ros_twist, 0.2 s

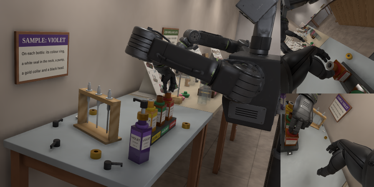R 461 -257 1031, 0 0 -100, 75 66 0, 63, tips 12 2 105, 17 77 105, 3 77 106, -10 78 102, -23 75 92. L 398 -93 972, -5 -1 -100, 16 99 -2, 34, tips 12 -16 104, 20 -63 106, 6 -63 105, -8 -34 53, -18 -34 46. Base. Camera -18 1077 1249, 41 -88 -24, -89 -44 9

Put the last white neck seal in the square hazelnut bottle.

right_twist: {linear: {x: 0.000, y: 0.000, z: 0.000}, angular: {x: 0.00, y: 0.00, z: 0.00}}
right_gripper: {position: 0.063}
right_thumb: {thumb_x: 0.000, thumb_y: 0.000, thumb_z: 0.000}
right_index: {index_x: 0.000, index_y: 0.000, index_z: 0.000}
right_middle: {middle_x: 0.000, middle_y: 0.000, middle_z: 0.000}
right_ring: {ring_x: 0.000, ring_y: 0.000, ring_z: 0.000}
right_little: {little_x: 0.000, little_y: 0.000, little_z: 0.000}
left_twist: {linear: {x: 0.000, y: 0.000, z: 0.092}, angular: {x: 0.00, y: 0.00, z: 0.00}}
left_gripper: {position: 0.037}
left_thumb: {thumb_x: 0.000, thumb_y: 0.000, thumb_z: 0.000}
left_index: {index_x: 0.000, index_y: 0.000, index_z: 0.000}
left_middle: {middle_x: 0.000, middle_y: 0.000, middle_z: 0.000}
left_ring: {ring_x: 0.000, ring_y: 0.002, ring_z: 0.007}
left_little: {little_x: 0.002, little_y: 0.005, little_z: 0.007}
cmd_vel: {linear: {x: 0.000, y: 0.000}, angular: {z: 0.00}}
